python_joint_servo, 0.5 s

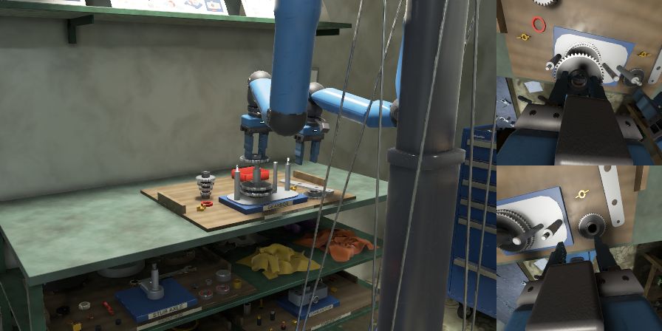R joints -14 -3 106 -1 -97 14, 430 -135 145, 10 0 -99, 0 -100 0, 56. L joints -24 6 102 -3 -103 23, 458 58 182, 10 0 -99, 0 -100 0, 42. Torso joints 833. Base. Camera -764 936 483, 80 -56 -22, -57 -82 1
right.servo_j([-0.243, -0.052, 1.847, -0.023, -1.693, 0.238])
right.gripper.move(0.056)
left.servo_j([-0.418, 0.106, 1.785, -0.044, -1.797, 0.408])
left.gripper.move(0.042)
torso.move(0.833)
base.move(0.000, 0.000, 0.000)

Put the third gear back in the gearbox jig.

right.servo_j([-0.138, -0.086, 1.621, -0.018, -1.429, 0.139])
left.servo_j([-0.438, 0.122, 1.761, -0.044, -1.786, 0.428])
left.gripper.move(0.032)
